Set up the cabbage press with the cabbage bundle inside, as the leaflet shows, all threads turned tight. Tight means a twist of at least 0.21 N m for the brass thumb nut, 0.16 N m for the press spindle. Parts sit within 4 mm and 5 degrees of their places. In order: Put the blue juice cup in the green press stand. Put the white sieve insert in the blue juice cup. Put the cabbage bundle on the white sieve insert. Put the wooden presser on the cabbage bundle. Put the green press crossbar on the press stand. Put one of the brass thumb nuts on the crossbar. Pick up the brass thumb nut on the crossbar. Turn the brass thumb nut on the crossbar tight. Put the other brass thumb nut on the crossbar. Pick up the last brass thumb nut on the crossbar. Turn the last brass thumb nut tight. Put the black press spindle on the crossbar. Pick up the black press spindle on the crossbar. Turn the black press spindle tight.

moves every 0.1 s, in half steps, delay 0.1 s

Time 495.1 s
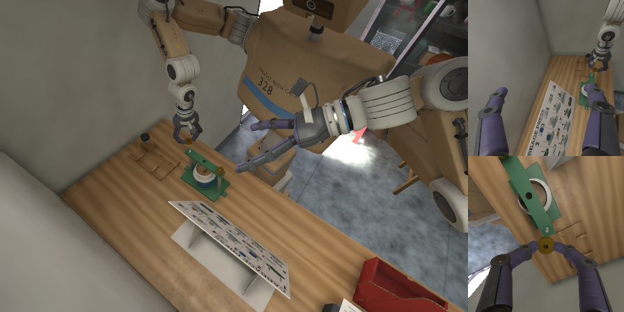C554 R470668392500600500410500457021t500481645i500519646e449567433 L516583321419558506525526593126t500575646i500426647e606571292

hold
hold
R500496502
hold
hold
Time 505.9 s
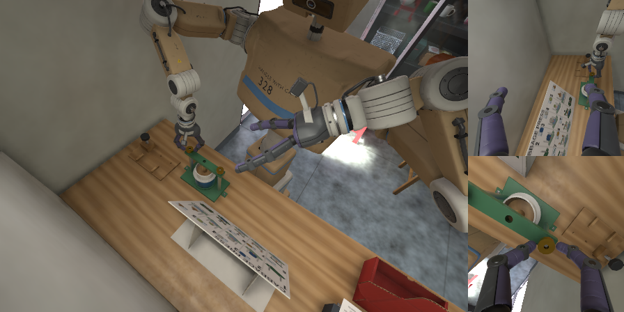C554 R471676388500600500400500507031t500476646i500524646e452571426 L516583321419558506525526593126t500575646i500426647e607570292

Rt500504500i500496500
R501498504500508500500t500503499i500495499
R501498504500548500500t500511496i500483494
R501498504500592500500t500518492i500472487
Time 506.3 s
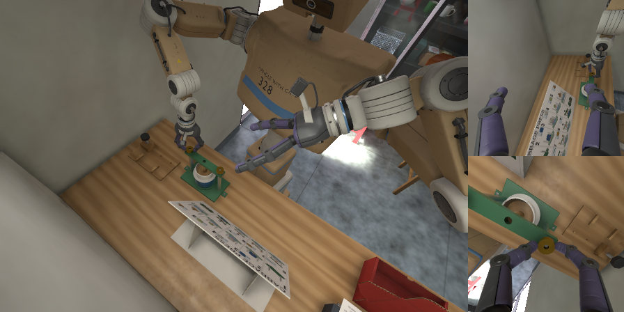C554 R471677388500600500401500511027t500479646i500522647e451571426 L516583321419558506525526593126t500575646i500426647e607570292

R500498502500614500500t500520492i500470486
R500498502498618500500t500521491i500470486
R500496502498620500500e495514505
R502498502500620500500
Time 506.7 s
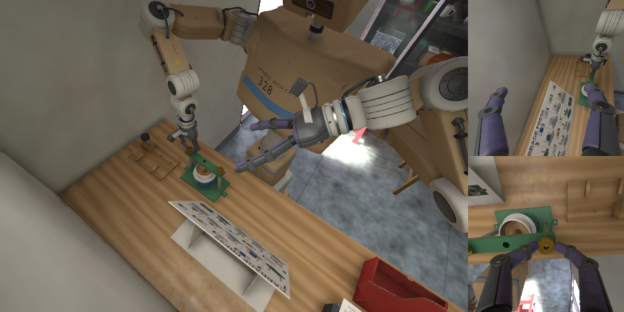C554 R470677388500600500434500575023t500480645i500520646e449575427 L516583321419558506525526593126t500575646i500426647e607570292

R500498502500622500500t500520492
R500496502500620498500
R503496504500622498500
R503498504500622500500e498512500
